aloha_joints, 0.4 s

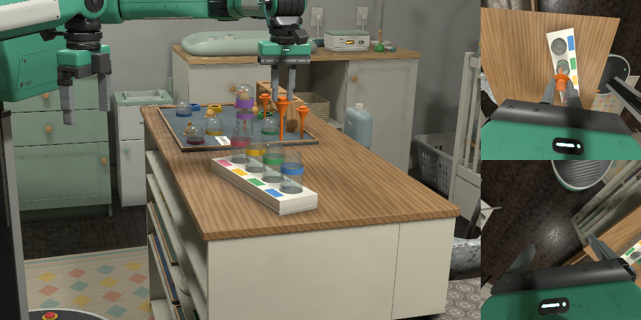R joints 91 65 -81 132 -83 97 -112, 421 -272 1097, 0 0 -100, 0 100 0, 110. L joints 92 18 -87 70 -89 94 -10, 703 80 1084, -1 1 -100, -88 -47 0, 22. Torso joints 695. Base. Camera 1116 -1316 1385, -33 90 -30, 94 35 1
[1.607, 0.320, -1.523, 1.223, -1.560, 1.647, -0.175, 0.20, 1.581, 1.129, -1.413, 2.304, -1.457, 1.691, -1.959, 1.00, 0.695, 0.000, 0.000, 0.000]

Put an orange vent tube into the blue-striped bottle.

[1.607, 0.163, -1.525, 0.982, -1.568, 1.635, -0.242, 0.18, 1.582, 1.127, -1.413, 2.305, -1.456, 1.692, -1.956, 1.00, 0.695, 0.000, 0.000, 0.000]
